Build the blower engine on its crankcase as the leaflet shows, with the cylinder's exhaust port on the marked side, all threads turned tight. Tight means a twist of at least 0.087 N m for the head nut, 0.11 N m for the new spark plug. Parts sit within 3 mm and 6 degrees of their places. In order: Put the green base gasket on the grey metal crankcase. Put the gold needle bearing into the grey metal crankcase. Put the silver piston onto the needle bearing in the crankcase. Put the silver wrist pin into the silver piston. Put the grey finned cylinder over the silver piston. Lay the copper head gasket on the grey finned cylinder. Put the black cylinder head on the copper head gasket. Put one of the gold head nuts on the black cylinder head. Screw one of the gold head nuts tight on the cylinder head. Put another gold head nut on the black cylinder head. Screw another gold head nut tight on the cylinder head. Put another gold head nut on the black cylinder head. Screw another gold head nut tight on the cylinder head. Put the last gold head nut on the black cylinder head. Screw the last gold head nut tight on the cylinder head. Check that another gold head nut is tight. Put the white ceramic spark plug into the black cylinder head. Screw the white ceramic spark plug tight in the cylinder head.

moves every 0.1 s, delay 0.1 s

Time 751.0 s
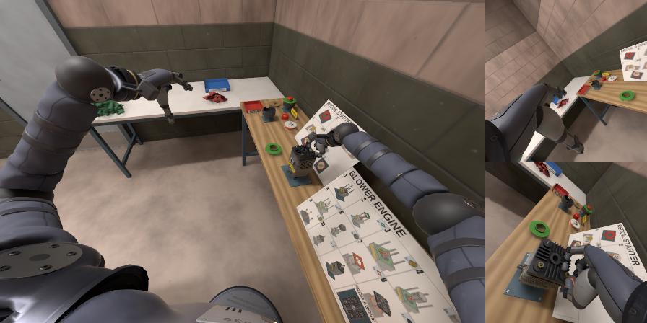C546 R583633388500600500499500600000t509535606i527556608m507545569r490542562l478541556e601578286 L453560365517588544469547417096t515513623i524394624m506394626r490460566l478461560e382579293

Rt506505498i497495498
Ri497496498
Ri497497497
Rt505505497
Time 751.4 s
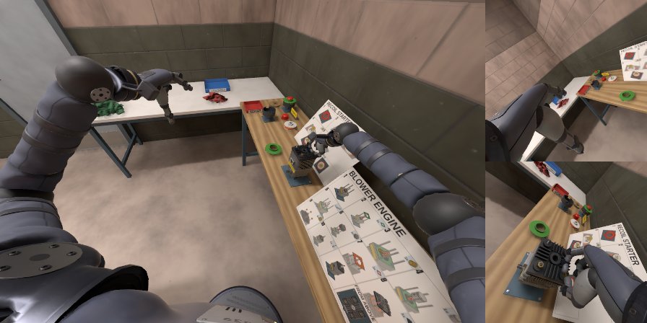C546 R584633388500600500499500600000t512536607i525553608m507545569r490542562l478541556e601578286 L453560365517588544469547417096t515513623i524394624m506394626r490460566l478461560e382579294

Rt506505497i497496497
Ri497496497
Rt505505497
Rt504506497
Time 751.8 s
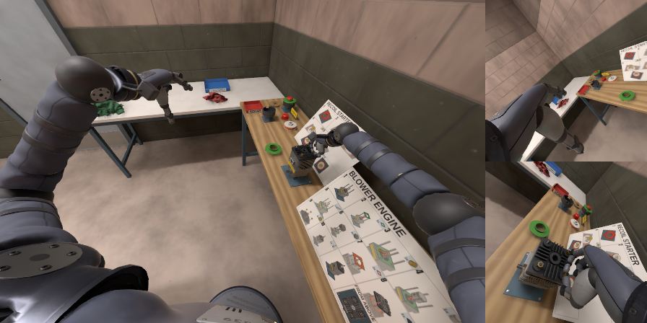C546 R584633388500600500499500600000t516535607i521555608m507545569r490542562l478541556e601578286 L453560365517588544469547417096t515513623i524394624m506394626r490460566l478461560e382579293

Rt504506497i500495498
Rt502499499i499503500
Rt502497499i499505500
Rt500497500
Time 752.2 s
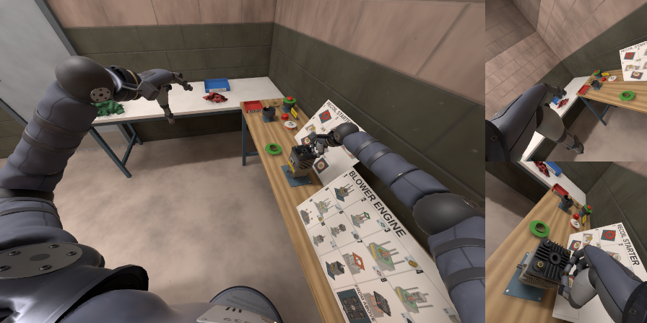C546 R584633388500600500499500600001t518535607i519556608m507545569r490542562l478541556e601578286 L453560365517588544469547417096t515513623i524394624m506394626r490460566l478461560e382579293

Rt496499500i503503500
Rt492501500i507500500
Rt490502500i509497500
Rt493502500i506496500
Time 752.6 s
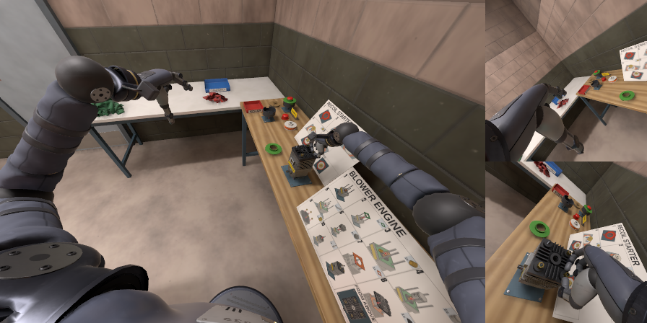C546 R583633388500600500499500600005t515533606i522560608m507545569r490542562l478541556e601578286 L453560365517588544469547417096t515513623i524394624m506394626r490460566l478461560e382579293

Rt498504500i501495499
Rt503507499i497493498
Rt505508498i495492497
Rt506506498
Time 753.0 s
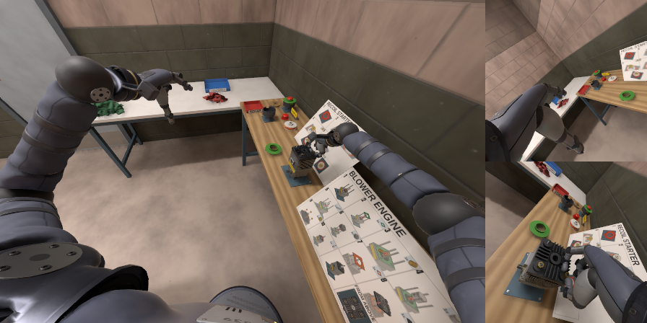C546 R583633388500600500499500600000t510536607i526554607m507545569r490542562l478541556e601578286 L453560365517588544469547417096t515513623i524394624m506394626r490460566l478461560e382579293

Ri497496498
Rt505504498i497496498
Rt505504498
Rt506504497i497496497
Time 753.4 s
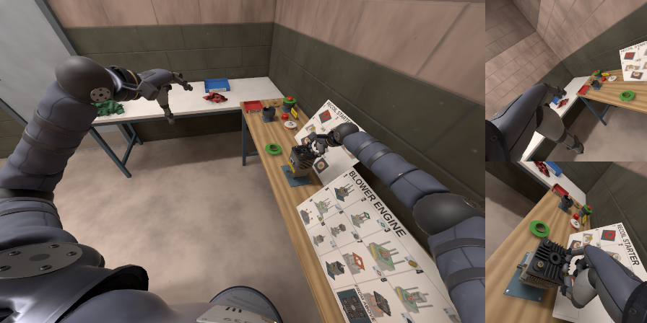C546 R583633388500600500499500600000t512537607i524553608m507545569r490542562l478541556e601578286 L453560365517588544469547417096t515513623i524394624m506394626r490460566l478461560e382579294

Rt506505497i497496497
Rt506505497i497496497
Rt505506497
hold
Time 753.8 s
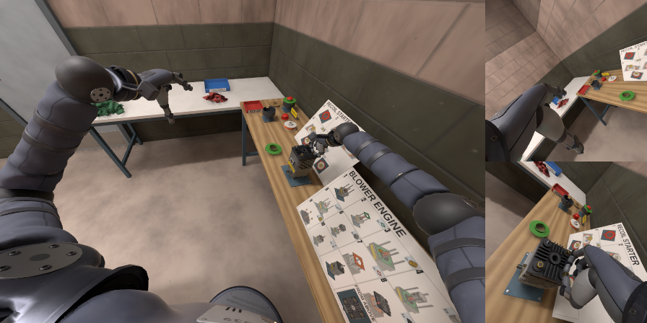C546 R584633388500600500499500600000t516535607i521555608m507545569r490542562l478541556e601578286 L453560365517588544469547417096t515513623i524394624m506394626r490460566l478461560e382579293

Rt502499500i499501500
Rt502498499i499505500
Rt502497499
Rt498499499i502504499
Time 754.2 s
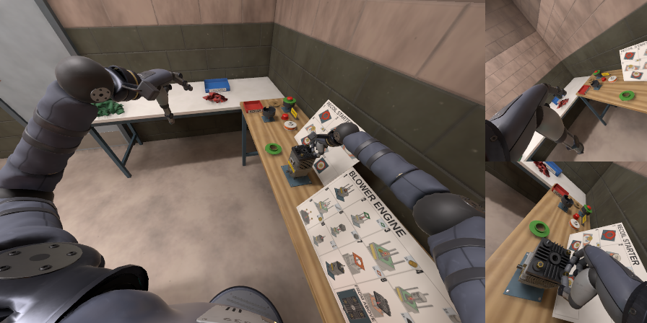C546 R583633388500600500499500600002t519534607i519557608m507545569r490542562l478541556e601578286 L453560365517588544469547417096t515513623i524394624m506394626r490460566l478461560e382579293

Rt493500500i505501500
Rt490501500i508498500
Rt491502500i507497500
Rt496503500i503495499
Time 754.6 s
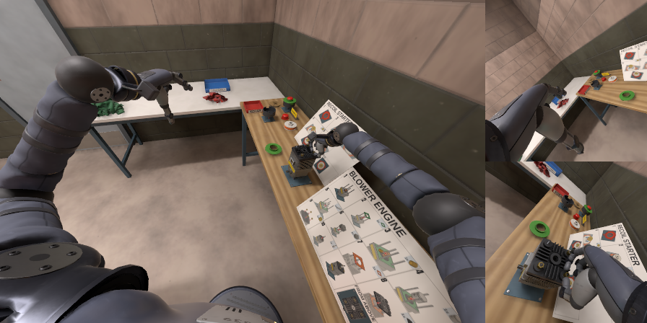C546 R583633388500600500499500600005t513533606i524560608m507545569r490542562l478541556e601578286 L453560365517588544469547417096t515513623i524394624m506394626r490460566l478461560e382579293

Rt502506500i499493499
Rt505508499i496492498
Rt506506499i496494498
hold
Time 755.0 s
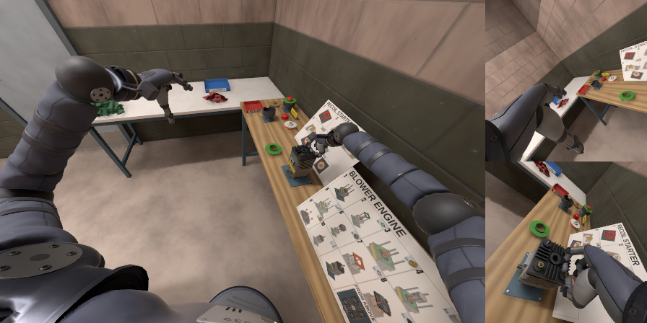C546 R584633388500600500499500600000t510537607i526553607m507545569r490542562l478541556e601578286 L453560365517588544469547417096t515513623i524394624m506394626r490460566l478461560e382579294

hold
Rt505504497i497496497
Rt505504497i496496497
Rt506505497
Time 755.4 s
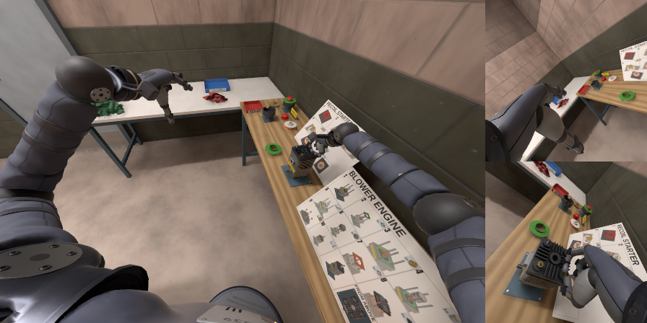C546 R584633388500600500499500600000t513537607i524554608m507545569r490542562l478541556e601578286 L453560365517588544469547417096t515513623i524394624m506394626r490460566l478461560e382579294

Rt506505497i497496497
hold
Rt504506497
Rt502500500i499501500
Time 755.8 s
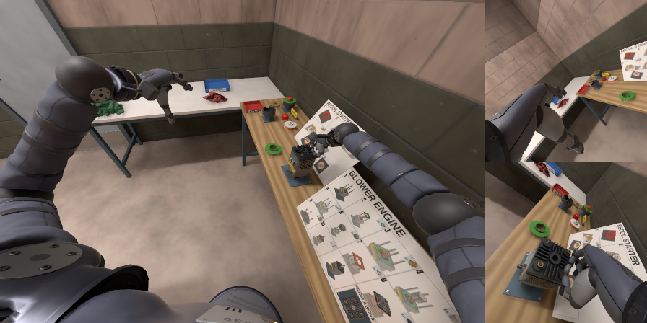C546 R584633388500600500499500600000t517535607i520555608m507545569r490542562l478541556e601578286 L453560365517588544469547417096t515513623i524394624m506394626r490460566l478461560e382579293

Rt502498500i499503500
Rt502497499i499505500
Rt500498499i501504500
Rt495499500i504502500
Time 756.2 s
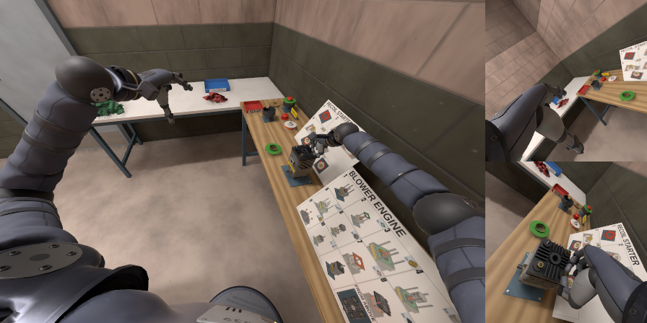C546 R583633388500600500499500600004t519533607i519558608m507545569r490542562l478541556e601578286 L453560365517588544469547417096t515513623i524394624m506394626r490460566l478461560e382579294

Rt491501500i508499500
Rt490502500i508497499
Rt494503500i505496500
Rt499505500i500494499
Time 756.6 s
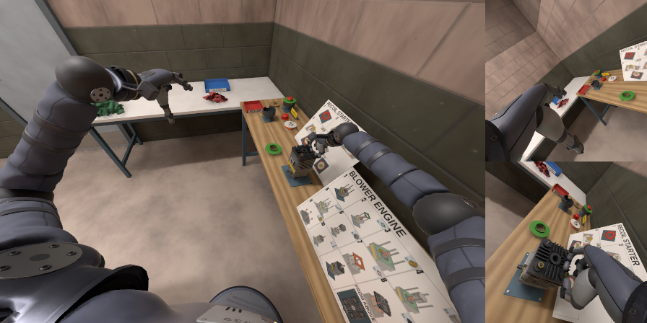C546 R583633388500600500499500600004t511533606i526559608m507545569r490542562l478541556e601578286 L453560365517588544469547417096t515513623i524394624m506394626r490460566l478461560e382579293

Rt504507499i497492498
Rt505508498i495492497
Rt505505498i496495498
Rt505505498
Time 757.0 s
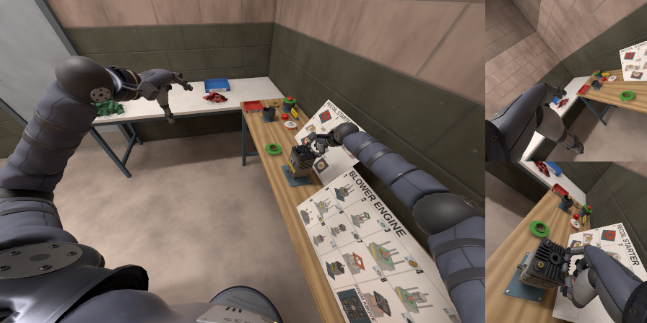C546 R584633388500600500499500600000t511537607i526553607m507545569r490542562l478541556e601578286 L453560365517588544469547417096t515513623i524394624m506394626r490460566l478461560e382579294

Rt506504498i497496497
Ri497496497
Rt506505497i497496497
Ri497496497
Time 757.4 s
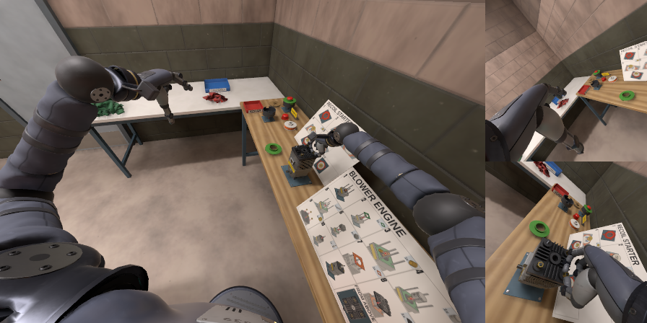C546 R584633388500600500499500600000t513536607i523554608m507545569r490542562l478541556e601578286 L453560365517588544469547417096t515513623i524394624m506394626r490460566l478461560e382579293

Rt506505497
Rt505506497
hold
Rt502499499i499502499
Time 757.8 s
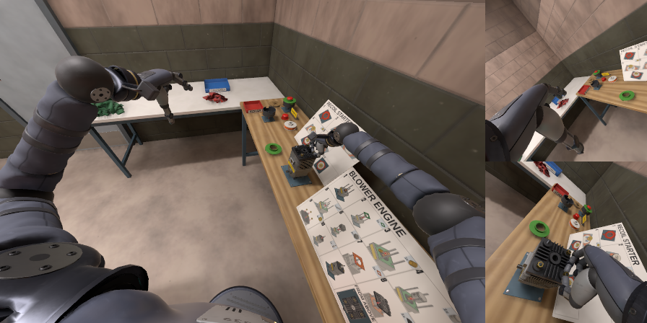C546 R584633388500600500499500600000t518535607i520555608m507545569r490542562l478541556e601578286 L453560365517588544469547417096t515513623i524394624m506394626r490460566l478461560e382579293

Rt501498499i498505500
Rt501497499
Rt497499500i502503500
Rt493500500i507500500
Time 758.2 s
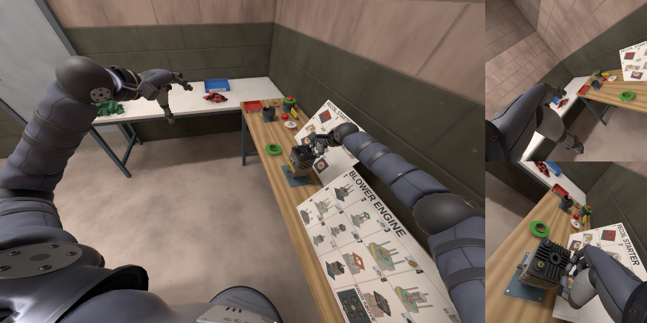C546 R583633388500600500499500600004t519533606i518559608m507545569r490542562l478541556e601578286 L453560365517588544469547417096t515513623i524394624m506394626r490460566l478461560e382579294

Rt490502500i509498499
Rt492502500i507496500
Rt497504500i502495499
Rt502506499i498493499
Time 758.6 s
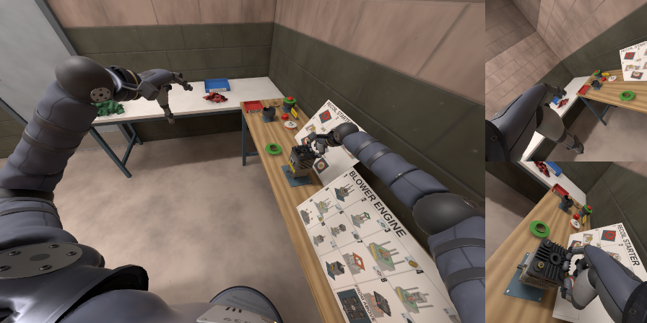C546 R583633388500600500499500600003t510534606i527558607m507545569r490542562l478541556e601578286 L453560365517588544469547417096t515513623i524394624m506394626r490460566l478461560e382579293

Rt505508498i495492497
Rt506506499i496494498
hold
Rt505504498i497496497
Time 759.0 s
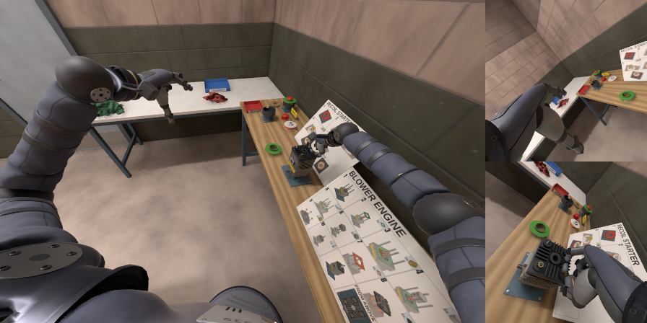C546 R583633388500600500499500600000t511537607i525553608m507545569r490542562l478541556e601579286 L453560365517588544469547417096t515513623i524394624m506394626r490460566l478461560e382579294

Rt505504497
Rt506504497i497496497
Ri497496497
Rt506505497i497496497
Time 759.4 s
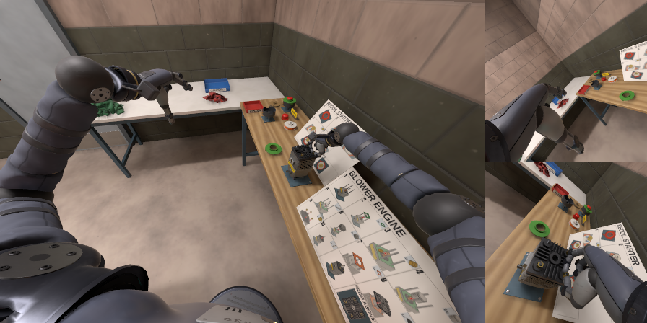C546 R584633388500600500499500600000t514536607i523554608m507545569r490542562l478541556e601578286 L453560365517588544469547417096t515513623i524394624m506394626r490460566l478461560e382579293

Ri497496497
hold
Rt502499500i499501500
Rt501498500i499504500
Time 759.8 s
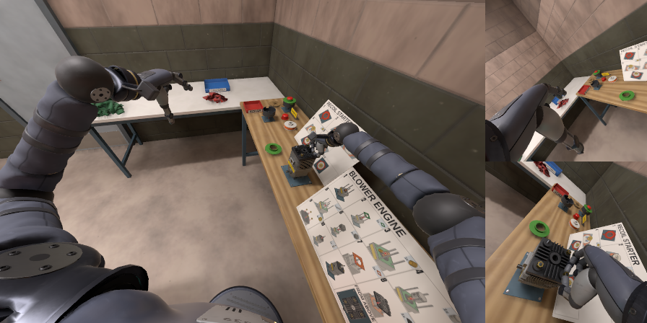C546 R584633388500600500499500600000t518535607i519555608m507545569r490542562l478541556e601579286 L453560365517588544469547417096t515513623i524394624m506394626r490460566l478461560e382579293

Rt501497500i499505500
Rt499498499i501504499
Rt495500500i505501500
Rt491501500i508498500
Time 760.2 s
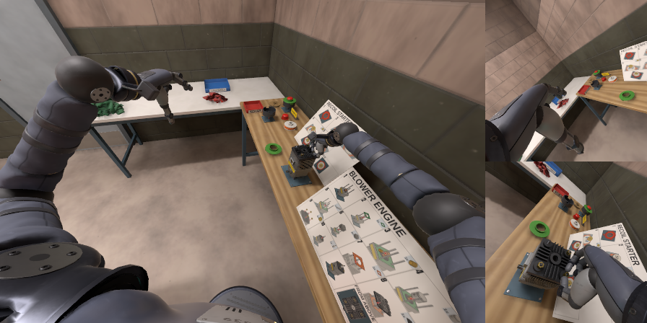C546 R583633388500600500499500600005t519532606i518560608m507545569r490542562l478541556e601578286 L453560365517588544469547417096t515513623i524394624m506394626r490460566l478461560e382579294

Rt490502500i508497500
Rt494503500i504496500
Rt500505499i500494499
Rt505508499i496492498
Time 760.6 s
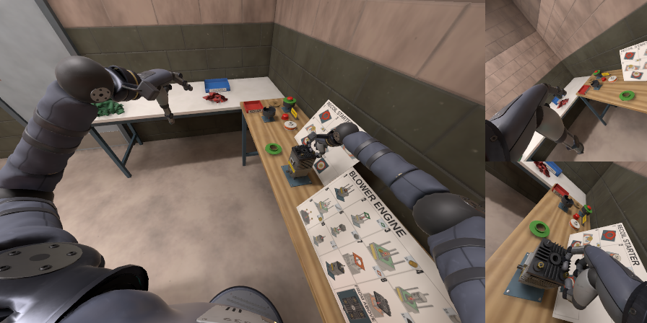C546 R583633388500600500499500600002t509534606i527557608m507545569r490542562l478541556e601578286 L453560365517588544469547417096t515513623i524394624m506394626r490460566l478461560e382579293

Rt506508498i496492497
Rt506505499i497495498
Ri497496497
Rt505504498i496496497
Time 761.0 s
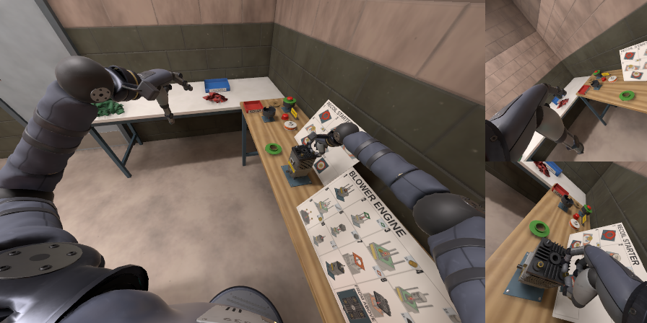C546 R584633388500600500499500600000t511538607i526553608m507545569r490542562l478541556e601578286 L453560365517588544469547417096t515513623i524394624m506394626r490460566l478461560e382579294

Rt505504497i496496497
Rt506504497
Rt506505497i497496497
Rt506505497
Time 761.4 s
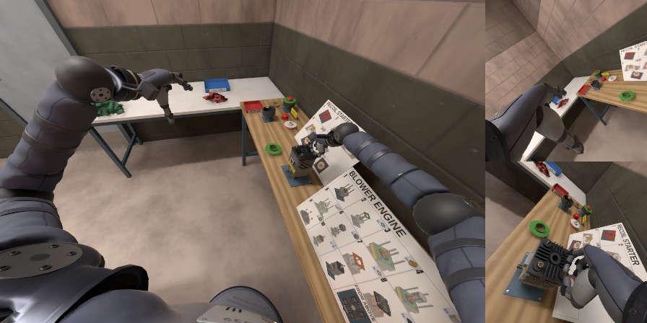C546 R584633388500600500499500600000t514536607i522554608m507545569r490542562l478541556e601578286 L453560365517588544469547417096t515513623i524394624m506394626r490460566l478461560e382579293

Rt505506497
R499500500
Rt502499499i499503499
Rt502497499i499505499
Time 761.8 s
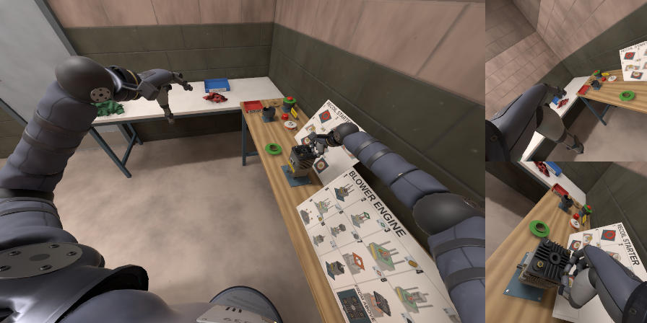C546 R584633388500600500499500600000t518535607i520555608m507545569r490542562l478541556e601579286 L453560365517588544469547417096t515513623i524394624m506394626r490460566l478461560e382579293

Rt500497500
Rt496499500i503503500
Rt492501500i507500500
Rt490502500i509497500
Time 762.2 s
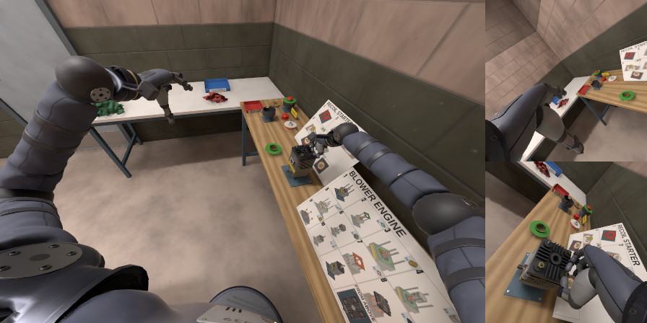C546 R583633388500600500499500600005t518532606i519560607m507545569r490542562l478541556e601579286 L453560365517588544469547417096t515513623i524394624m506394626r490460566l478461560e382579293

Rt493502500i506496500
Rt498504500i501495500
Rt503507499i497493499
Rt505508498i495492497
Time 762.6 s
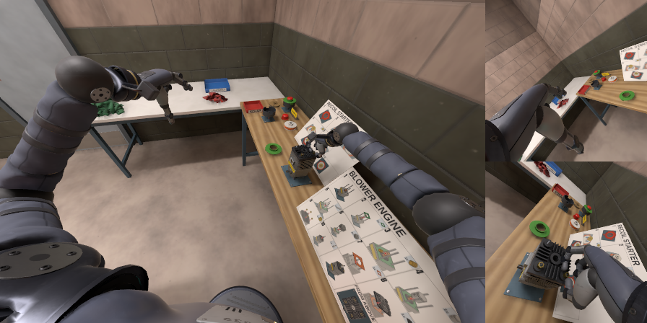C546 R583633388500600500499500600001t509535606i528556607m507545569r490542562l478541556e601579286 L453560365517588544469547417096t515513623i524394624m506394626r490460566l478461560e382579294

Rt506506499i496494498
Rt505505498
Rt505504498i497496498
Rt505504497i497496497
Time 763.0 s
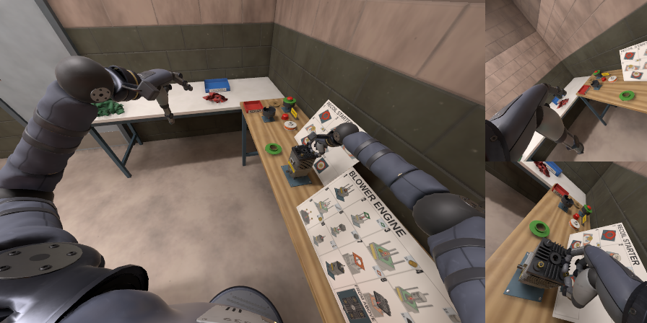C546 R583633388500600500499500600000t512537607i525553608m507545569r490542562l478541556e601579286 L453560365517588544469547417096t515513623i524394624m506394626r490460566l478461560e382579294

Rt506504497i497496497
Rt506505497i497496497
Rt506506497i497496497
hold
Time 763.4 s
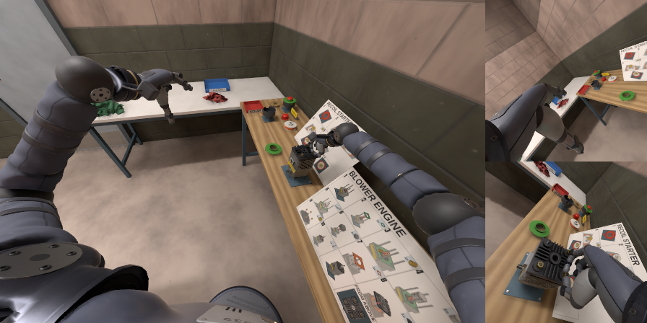C546 R584633388500600500499500600000t515535607i522554608m507545569r490542562l478541556e601579286 L453560365517588544469547417096t515513623i524394624m506394626r490460566l478461560e382579293

Rt504506497
Rt502499500i500501500
Rt502498499i500505499
Rt501498499
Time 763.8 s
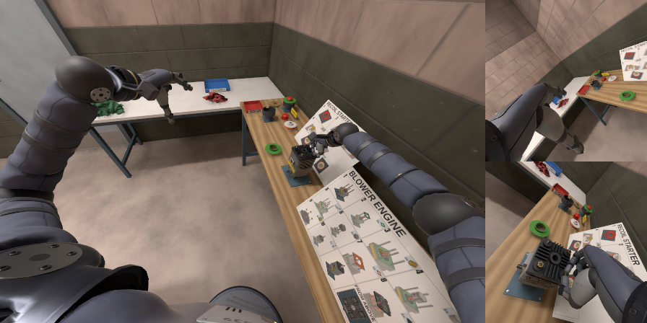C546 R583633388500600500499500600001t518535607i519555608m507545569r490542562l478541556e601579286 L453560365517588544469547417096t515513623i524394624m506394626r490460566l478461560e382579293

Rt498499499i502504499
Rt493500500i505501500
Rt490501500i508498500
Rt491502501i507497501
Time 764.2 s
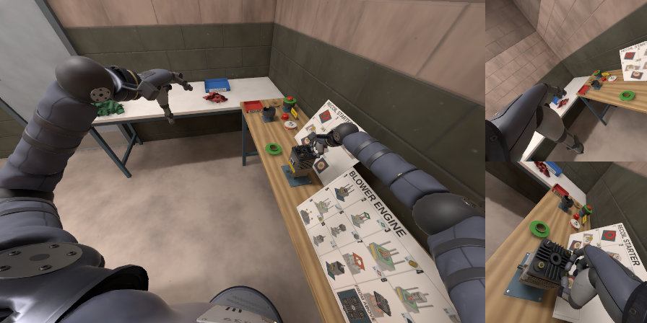C546 R583633388500600500499500600005t517533606i521560607m507545569r490542562l478541556e601579286 L453560365517588544469547417096t515513623i524394624m506394626r490460566l478461560e382579293

Rt496503500i503495500
Rt502506499i499493499
Rt505508498i496492497
Rt506506499i496494498
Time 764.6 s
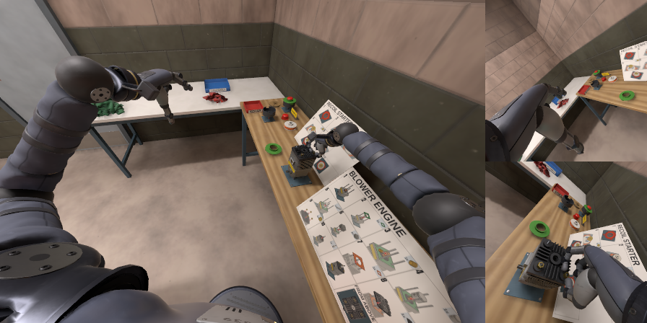C546 R583633388500600500499500600000t509535606i527555607m507545569r490542562l478541556e601579286 L453560365517588544469547417096t515513623i524394624m506394626r490460566l478461560e382579293

hold
Rt505505498i496496498
Rt505505497
Rt505505497
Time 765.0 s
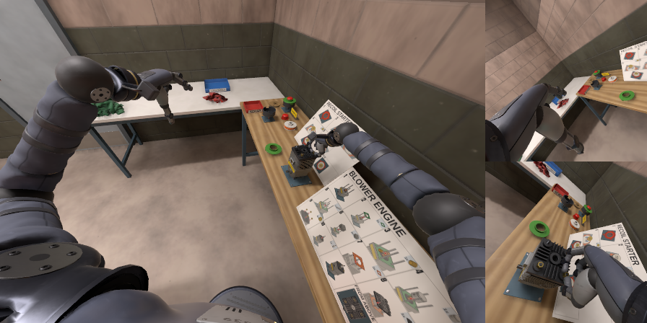C546 R583633388500600500499500600000t512536608i525554608m507545569r490542562l478541556e601579286 L453560365517588544469547417096t515513623i524394624m506394626r490460566l478461560e382579294

Rt505505497i497495497
Rt506506497
Ri497495497
hold
